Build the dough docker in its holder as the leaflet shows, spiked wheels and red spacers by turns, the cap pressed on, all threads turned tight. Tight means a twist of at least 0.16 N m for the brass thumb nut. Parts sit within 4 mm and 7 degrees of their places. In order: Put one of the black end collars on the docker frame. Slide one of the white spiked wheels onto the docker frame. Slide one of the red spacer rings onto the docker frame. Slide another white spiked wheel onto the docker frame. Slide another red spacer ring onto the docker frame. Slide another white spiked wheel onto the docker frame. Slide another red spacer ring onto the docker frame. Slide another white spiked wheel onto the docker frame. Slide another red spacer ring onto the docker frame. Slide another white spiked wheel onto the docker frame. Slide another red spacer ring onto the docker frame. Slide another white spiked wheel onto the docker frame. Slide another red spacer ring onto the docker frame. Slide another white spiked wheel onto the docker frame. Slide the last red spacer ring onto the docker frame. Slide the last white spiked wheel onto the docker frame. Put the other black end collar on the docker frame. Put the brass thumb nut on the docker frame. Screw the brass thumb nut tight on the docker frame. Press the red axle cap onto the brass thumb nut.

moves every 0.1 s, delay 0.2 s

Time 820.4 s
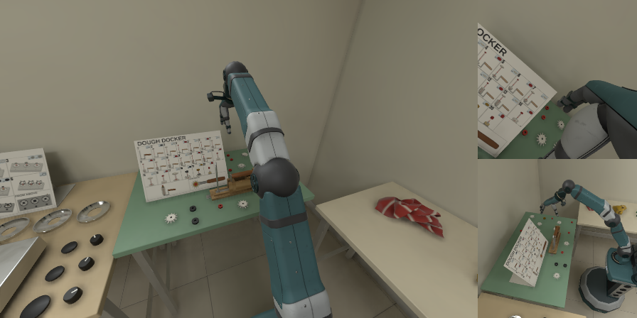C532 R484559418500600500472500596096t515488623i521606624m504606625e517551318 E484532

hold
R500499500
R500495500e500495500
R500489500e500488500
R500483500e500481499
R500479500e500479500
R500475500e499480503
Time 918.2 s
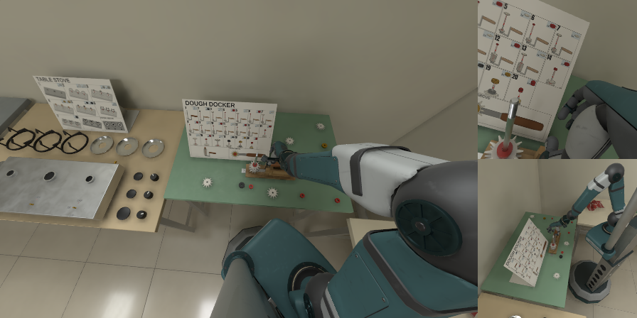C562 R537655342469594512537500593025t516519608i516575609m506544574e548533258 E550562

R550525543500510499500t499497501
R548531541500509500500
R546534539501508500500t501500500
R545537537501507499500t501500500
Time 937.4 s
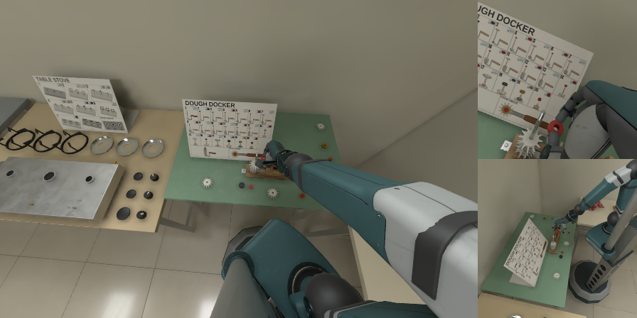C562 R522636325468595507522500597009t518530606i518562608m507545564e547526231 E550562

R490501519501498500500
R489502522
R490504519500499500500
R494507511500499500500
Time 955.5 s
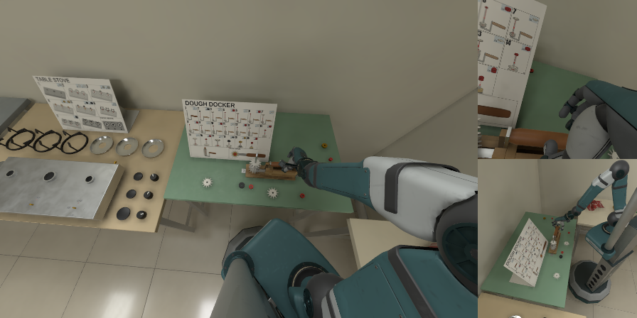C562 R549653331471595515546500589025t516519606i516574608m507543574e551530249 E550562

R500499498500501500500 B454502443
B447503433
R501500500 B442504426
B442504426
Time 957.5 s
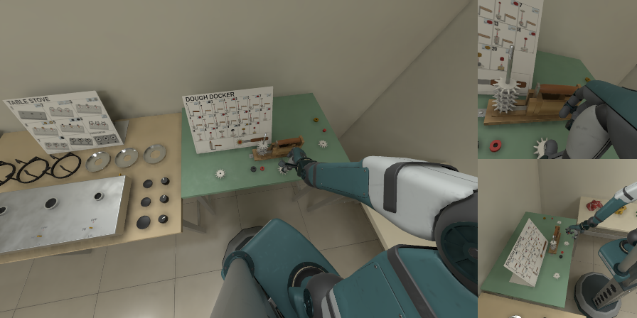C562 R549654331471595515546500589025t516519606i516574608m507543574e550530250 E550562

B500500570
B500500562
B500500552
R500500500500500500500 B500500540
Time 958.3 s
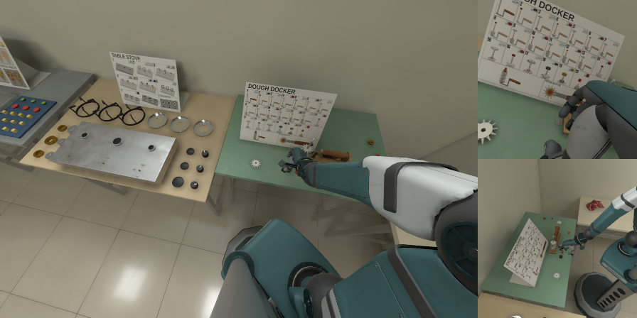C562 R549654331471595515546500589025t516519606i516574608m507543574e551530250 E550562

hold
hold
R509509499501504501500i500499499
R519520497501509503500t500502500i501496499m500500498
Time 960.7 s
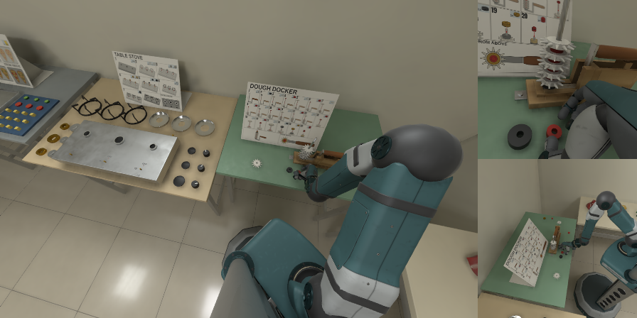C562 R575688333469588535576500565018t517524606i517570608m506543574e568556285 E550562

hold
Rt500505500i500495500
hold
Ri500495500
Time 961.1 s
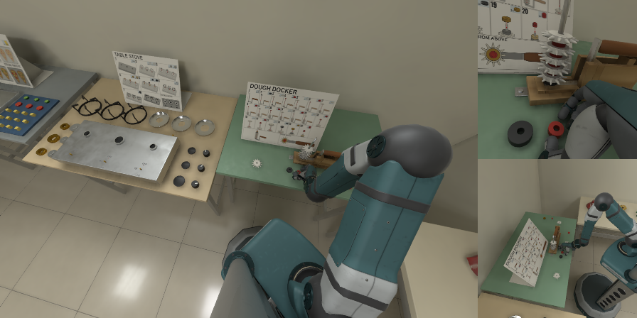C562 R575690334469588536576500565018t517524606i517570607m506543574e569557286 E550562

Ri501495500
hold
Rt500502500i501495500
Rt500499500i500499500
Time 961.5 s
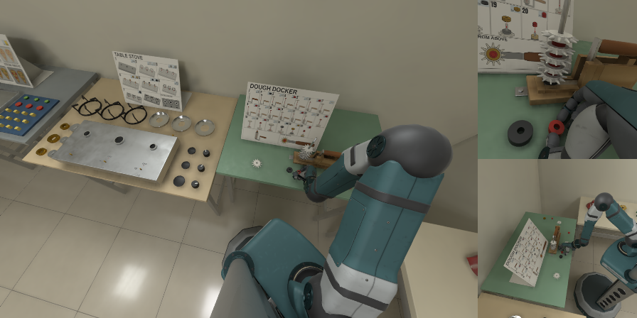C562 R575690334469588535576500565010t518528606i518564607m506543574e569557286 E550562

Rt500501499i500498499m500500498
Rt500504499i500497498m500500497
Rt500505498i500496498m500500497
Rt500504499i500496499m500500497
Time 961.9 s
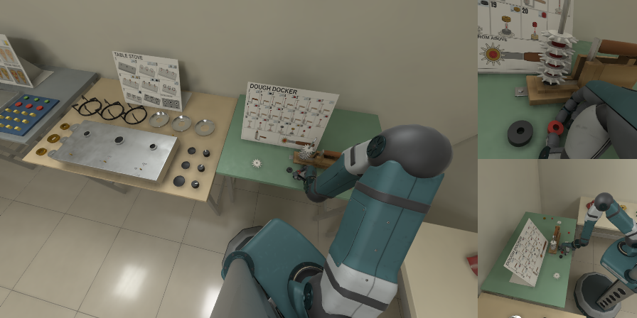C562 R575690334469588535576500565009t518528606i518562607m506543573e569557286 E550562

Ri501495499m500500497
Ri501496499m500500497
Ri501495498m500500497
Rt500503498m500500497
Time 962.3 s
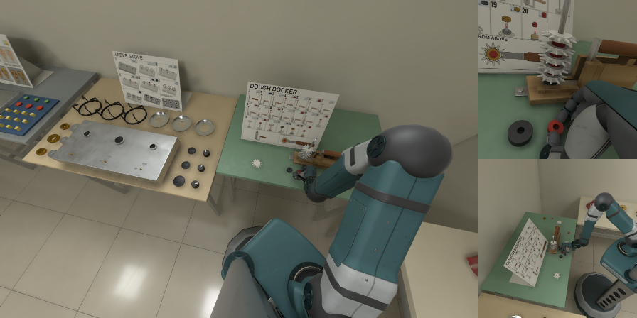C562 R575690334469588535576500565008t518530606i518562608m506544569e569557286 E550562

R500494501t500504498i501494497m500500497
R500482501m500500497
R500469501t500503498i501495498
R500459501t499501499i500496499m500501498
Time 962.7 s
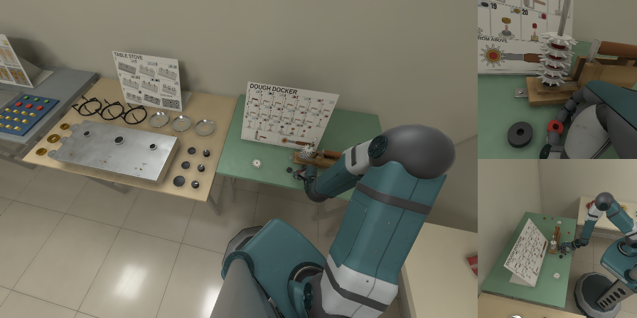C562 R575688334469588535576500565008t518530606i518562608m506544565e569557285 E550562

R501455502i500497499m500501500
R501453503m500500502
R502452504
R503450507m500500502
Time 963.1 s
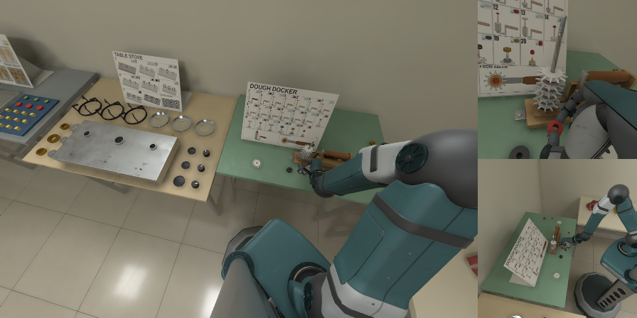C562 R575672334470588536576500565008t518530606i518563608m506544564e565544273 E550562

R506448511
R508444515500501500500
R509449515
R508461514
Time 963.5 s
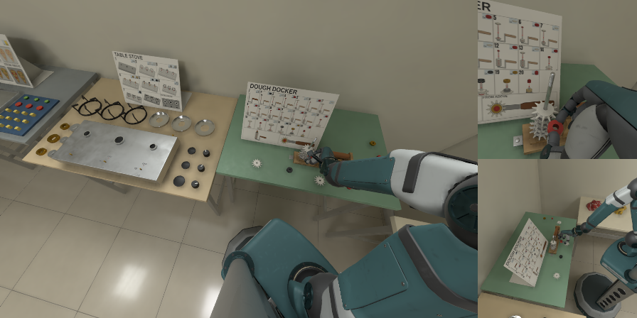C562 R578648339470588536576500564008t518530606i518563608m506544566e558531251 E550562

R506477510
hold
R501498501
hold
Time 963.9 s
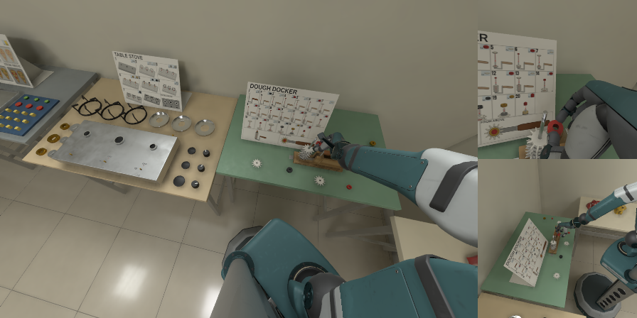C562 R580637343470589536577500564008t518530606i518563608m506544566e556529245 E550562

hold
R502500510
R504501520
R505503525
R504504522
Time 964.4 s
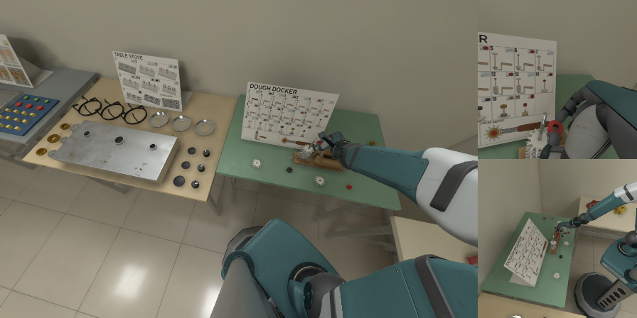C562 R581636345470588536577500564008t518530606i518563608m506544566e557530248 E550562

R503506513
R501509505
R500509501
R500508500
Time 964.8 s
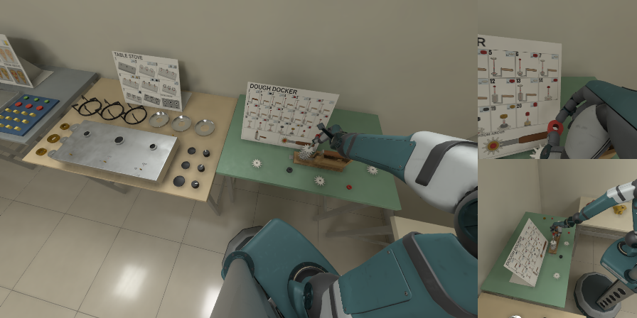C562 R582638353470588536577500564008t518530606i518563608m506544566e559532254 E550562

hold
hold
hold
R500508500
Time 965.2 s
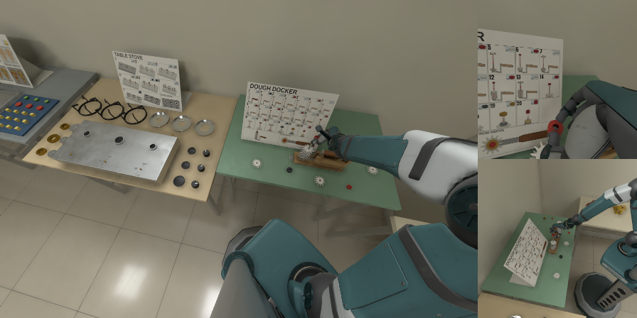C562 R582641353470588536577500564008t518530606i518563608m506544566e559533255 E550562

R500517500
R500518500
R500513500
hold
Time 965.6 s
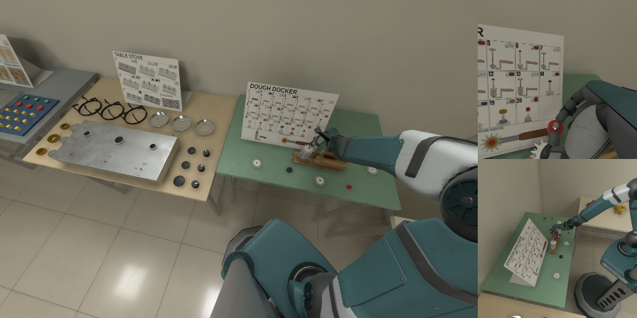C562 R582644353470588536577500564008t518530606i518563608m506544566e560534257 E550562

hold
hold
R500509500
R500519500
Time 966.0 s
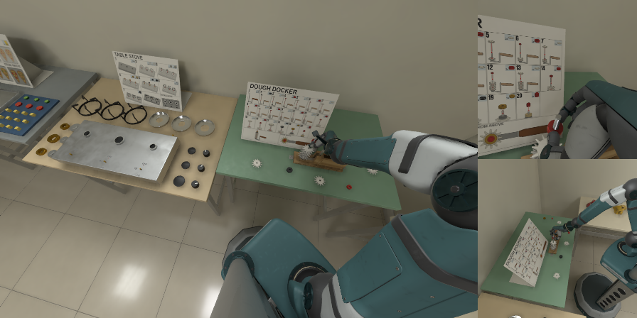C562 R582648353470588536577500564008t518530606i518563608m506544566e561535260 E550562

R500527500
R500529500
R500524499
R500516499t500500499m500500501
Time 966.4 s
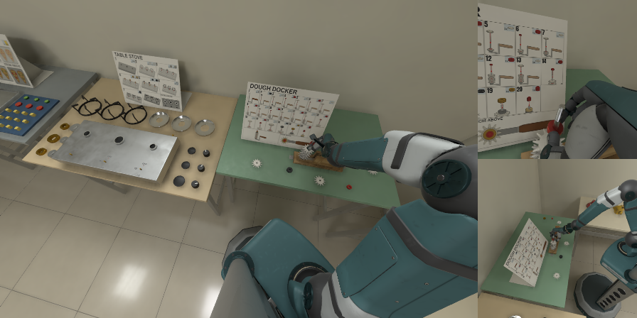C562 R582656353470588536577500564008t518530606i518563608m506544566e563539267 E550562

R500508499t500500499i500499500m500500501
Rt500499500i500501500m500500499
Rt500497501i500503500m500500499
Rt499495501i499505500
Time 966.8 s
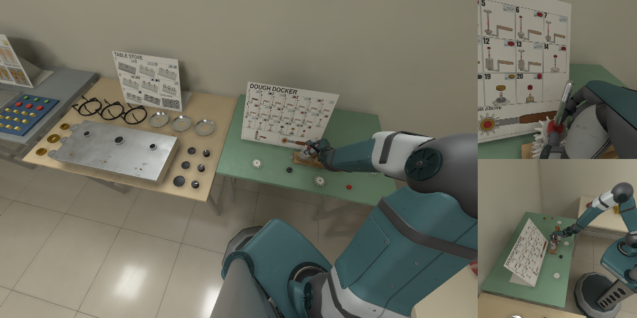C562 R582662353470588536577500564009t518530606i518563608m506544567e564541270 E550562

Rt499496500
Rt500498500i500503500m500499504
Ri500501499m500500506
Rm500500506
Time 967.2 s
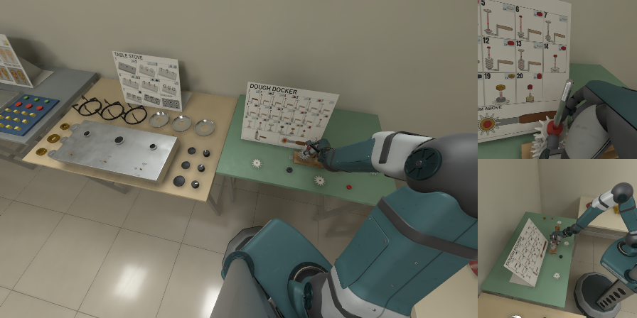C562 R582662353470588536577500564016t517525607i517568609m506544566e564541270 E550562

Rm500500504
hold
Rm500500502
Rm500500501
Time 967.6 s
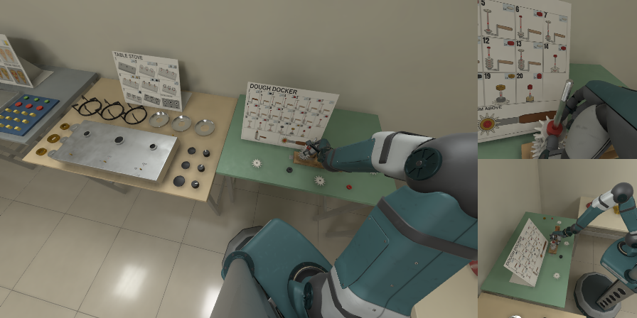C562 R582662353470588536577500564016t517525607i517568608m506544573e564541270 E550562

R501498500
R503490497
R508482491500502500500
R522479478500506500500
R537482467500510500500t499494500i499506500
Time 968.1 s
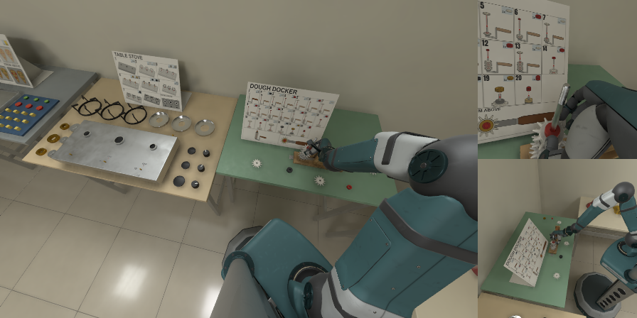C562 R583658351470588536577500563016t517525607i517568608m506544574e564539266 E550562

R549491464499512499500t497488506i498514506
R555500467499513499500t497488506
R560508473498513499500
R562514477498513499500
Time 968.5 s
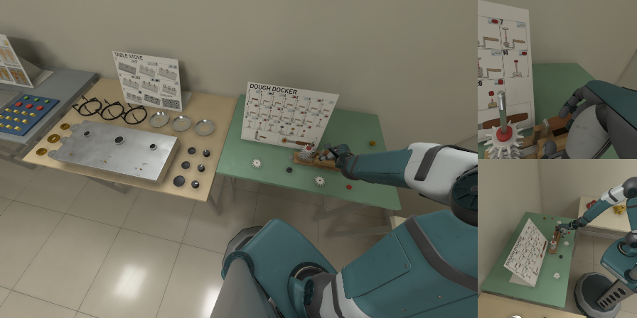C562 R598653340476589539585500553029t515517610i516578612m506544574e566535259 E550562

R564518482498512499500
R564521485498511499500t501500500
R564524489498510499500
R564525491498509498500
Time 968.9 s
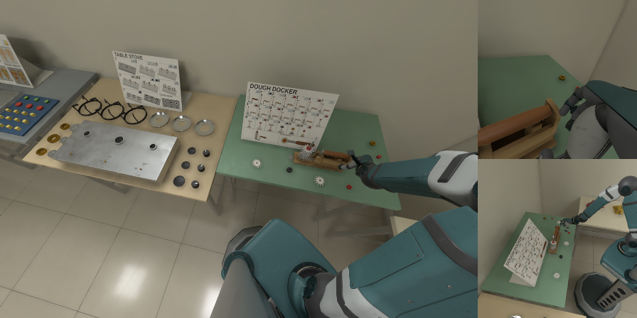C562 R626660331484590541593501536036t514511613i515582614m506544574e579540260 E550562

R563527494498508498500
R562528496498507499500
R560529498498506499500
R557529499499505499500
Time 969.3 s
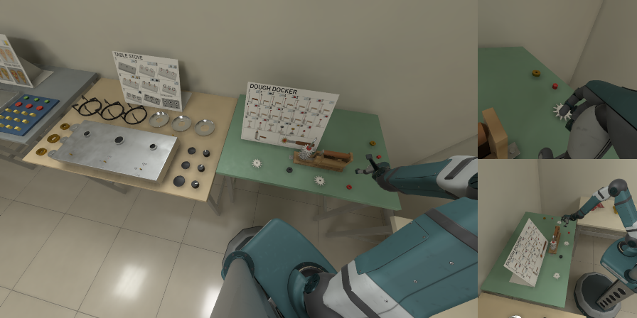C562 R647670330489591540596501526036t515512613i515582614m506544574e590548263 E550562

R546524499499504499500
R532517498
R517508499500501499500
R507503498
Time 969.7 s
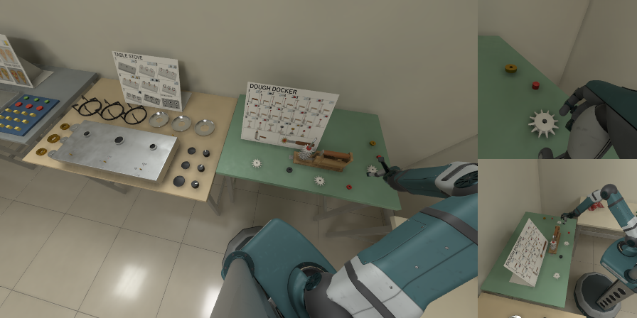C562 R668681330492592538598501520036t515512613i515582614m506544574e604563267 E550562

hold
hold
R502504508503502500500
R503508516506503501500
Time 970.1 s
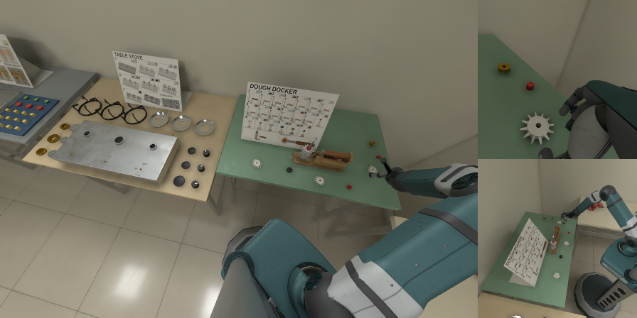C562 R670681330492592538598500519036t515512613i515582614m506544574e605564267 E550562

R504512518506504501500
R504512515505503501500
R502513509
R500512504
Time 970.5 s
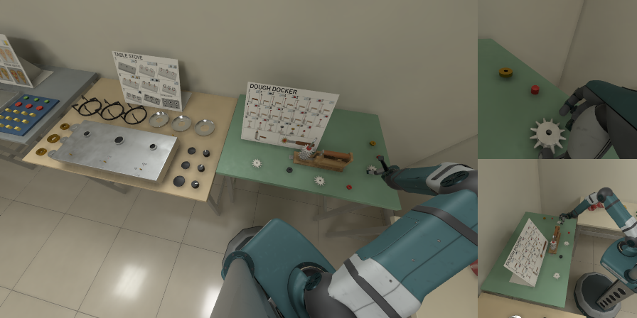C562 R672685335493589545599500515036t515512613i515582614m506544574e606568270 E550562

R500507501501500499500
hold
hold
Rt500504495i501495494
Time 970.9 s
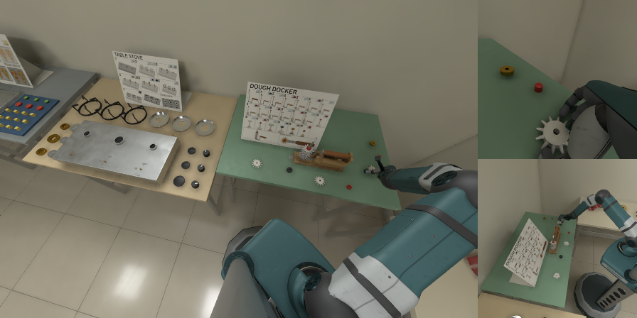C562 R672688337494588547599500514036t516512612i515582613m506544574e607573272 E550562

Rt500505494
Ri501496496
Rt500504498i500496499
Rt501505500i501495500
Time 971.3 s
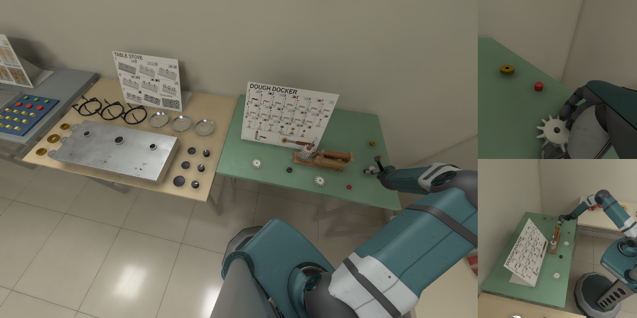C562 R672689337494588547599500514029t516516607i516577608m506544574e607573272 E550562

Rt501505500i501495500
Ri501495500
Rt500502500i500495500
Rt500502500i500495500
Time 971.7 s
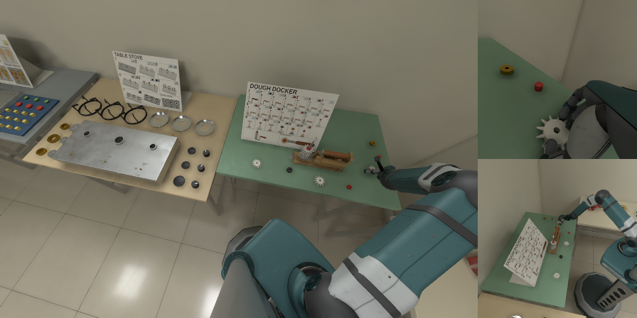C562 R672688337494588547599500514021t516521607i517572608m506544574e607573272 E550562

Ri500495500
Rt500500499i500499499
Rt500503499i500497499m500500499
Ri500497498m500500497
Rt501505498i501495498
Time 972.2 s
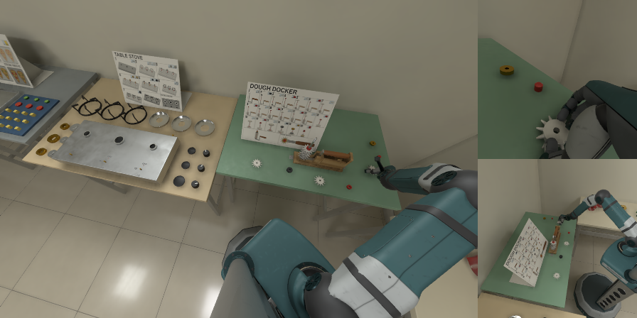C562 R672688337494588547599500514018t516522607i517568608m506544574e607573272 E550562

Rt500506498i501493498m500500497
Rm500500497
Rt500503499i501495499m500500497
R500499501m500500497
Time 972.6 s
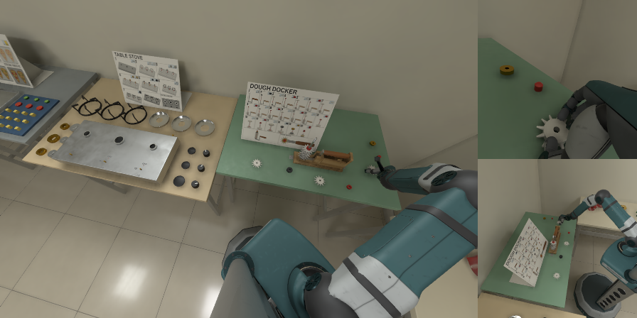C562 R672688337494588547599499514018t517523607i517568608m506544570e607573272 E550562

R500489501m500500497
R498476500
R493465500
R486460500500499500500
